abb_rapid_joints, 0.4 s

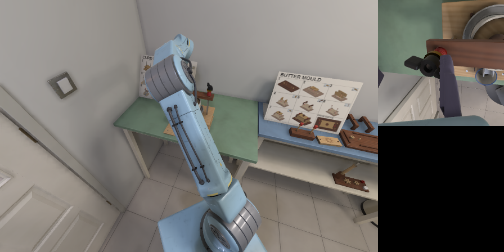R joints -19 41 -50 73 -120 -67 18, 710 -85 285, 41 -4 -91, -51 -84 -19, 72. Torso joints 538. Base. Head -23 46. Camera 14 153 677, 64 -27 -72, -39 -92 0
MoveAbsJ [-18.9,40.9,-49.7,73.5,-119.7,-66.9,18.1], vmax, fine, tool0;
g_MoveTo 71.6;
Set_torso [537.8];
Set_base [0.0,0.0,0.0];
Set_head [-23.0,45.9];

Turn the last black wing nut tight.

MoveAbsJ [-25.0,39.0,-51.6,78.1,-121.8,-64.3,19.6], vmax, fine, tool0;
Set_base [0.0,-0.1,0.0];
